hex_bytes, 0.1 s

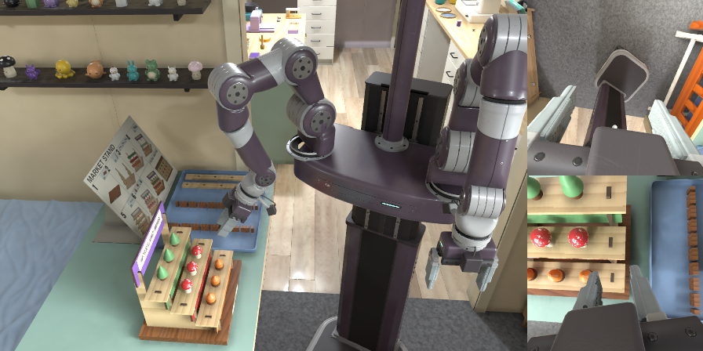R -151 876 962, -56 83 -5, -10 0 99, 38. L 378 742 625, 0 100 0, -100 0 9, 94. Base. Camera 1054, -2 59 81, 100 4 0

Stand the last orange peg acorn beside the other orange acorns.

8028BB7A4800800800996800800800800800800000800800800
